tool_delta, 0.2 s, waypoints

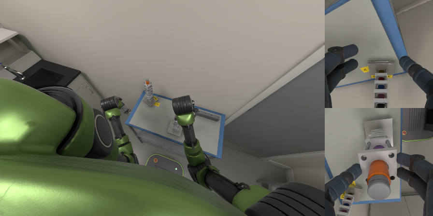R 109 612 299, 0 100 0, -35 0 -94, 46, tips 0 -31 145, 12 31 147, -12 31 147. L -284 727 412, 24 95 19, -64 0 77, 58, tips 0 38 145, 12 -37 146, -12 -37 147. Base. Camera 910, 0 87 49, 100 0 0

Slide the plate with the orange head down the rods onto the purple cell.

R502501512500500499485t500509498i500492499m500493499 L500500500500500500501t500500500i500500500m500500500 B500500500
